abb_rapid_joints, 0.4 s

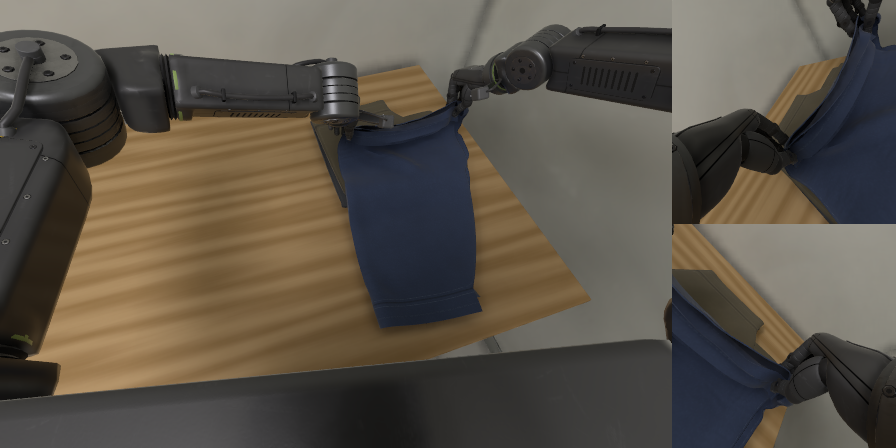R joints 102 53 -123 83 89 -27 16, 632 -299 901, 6 2 -100, 95 31 6, 0, tips 13 30 104, 19 42 105, 2 43 108, -11 39 102, -23 40 92. L joints 92 9 -107 85 51 -60 81, 581 -72 902, 7 -2 -100, -97 23 -7, 0, tips 15 -35 104, 19 -50 105, 3 -44 107, -11 -39 102, -23 -41 92. Torso joints 694. Base. Head -5 60. Camera 121 -8 1347, 49 -4 -87, -9 -100 0
T_ROB_R: MoveAbsJ [101.7,52.6,-123.1,83.1,89.2,-27.5,16.2], vmax, fine, tool0;
T_ROB_R: g_MoveTo 0.2;
T_ROB_R: Set_thumb [13.0,29.8,104.2];
T_ROB_R: Set_index [18.8,42.0,105.5];
T_ROB_R: Set_middle [2.4,43.3,107.9];
T_ROB_R: Set_ring [-11.1,39.2,102.3];
T_ROB_R: Set_little [-23.0,40.2,91.9];
T_ROB_L: MoveAbsJ [91.9,8.8,-107.2,85.3,50.8,-59.5,80.5], vmax, fine, tool0;
T_ROB_L: g_MoveTo 0.0;
T_ROB_L: Set_thumb [15.4,-34.8,104.1];
T_ROB_L: Set_index [18.5,-49.9,105.0];
T_ROB_L: Set_middle [3.3,-43.8,107.4];
T_ROB_L: Set_ring [-10.6,-39.1,102.5];
T_ROB_L: Set_little [-22.8,-41.1,92.0];
Set_torso [693.9];
Set_base [0.0,0.0,0.0];
Set_head [-5.0,60.0];

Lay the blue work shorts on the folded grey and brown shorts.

T_ROB_R: MoveAbsJ [92.5,41.9,-117.6,64.8,101.9,-32.1,2.1], vmax, fine, tool0;
T_ROB_R: g_MoveTo 0.0;
T_ROB_R: Set_thumb [19.4,69.2,79.5];
T_ROB_R: Set_index [13.6,16.4,90.9];
T_ROB_R: Set_middle [4.9,26.3,98.0];
T_ROB_R: Set_ring [-10.9,39.4,102.5];
T_ROB_L: MoveAbsJ [87.2,5.2,-107.8,71.3,55.1,-54.4,72.7], vmax, fine, tool0;
T_ROB_L: Set_thumb [19.0,-72.2,78.6];
T_ROB_L: Set_index [16.9,-28.9,94.9];
T_ROB_L: Set_middle [5.1,-27.7,98.1];
T_ROB_L: Set_ring [-10.6,-39.0,102.5];
Set_head [-5.1,60.0];
